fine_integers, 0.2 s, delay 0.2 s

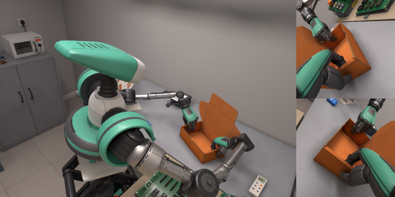R 559 -191 48, 6 5 -100, 0 100 5, 4, tips 16 37 124, 22 56 123, 7 56 123, -10 43 56, -22 42 51. L 540 33 46, 15 -9 -98, 0 100 -9, 5, tips 16 -34 123, 23 -54 123, 6 -55 123, -11 -44 55, -22 -42 50. Base. Camera -130 -663 843, 39 75 -54, 90 -44 5
55934,-19064,4786,95,30818,844,384,1565,3730,12404,2202,5631,12346,693,5596,12285,-1006,4301,5553,-2176,4195,5121,54012,3332,4638,-96,29891,-1403,507,1608,-3448,12325,2268,-5430,12300,604,-5481,12322,-1066,-4386,5523,-2229,-4151,5044,0,0,0

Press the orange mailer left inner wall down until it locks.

56037,-19052,4555,82,30868,875,0,1763,6335,11209,2089,4395,11819,552,4588,11749,-1017,4288,5566,-2123,4197,5134,54020,3270,3006,-91,30000,-1372,0,1703,-5152,11724,2235,-5191,12218,571,-4947,12078,-1078,-4343,5554,-2177,-4155,5040,-14,-2,-1
